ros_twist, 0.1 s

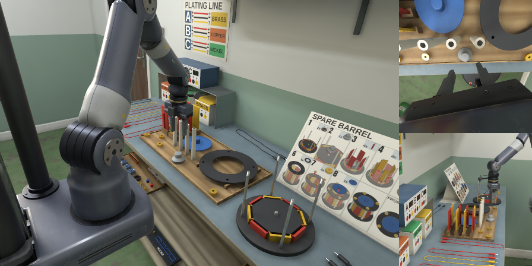R 441 210 155, 0 0 -100, 25 -97 0, 51. Base. Camera -71 -551 605, 57 69 -45, 79 -62 4

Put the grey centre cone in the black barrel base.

twist: {linear: {x: 0.003, y: 0.001, z: -0.192}, angular: {x: 0.00, y: 0.00, z: 0.00}}
gripper: {position: 0.051}
cmd_vel: {linear: {x: 0.000, y: 0.000}, angular: {z: 0.00}}
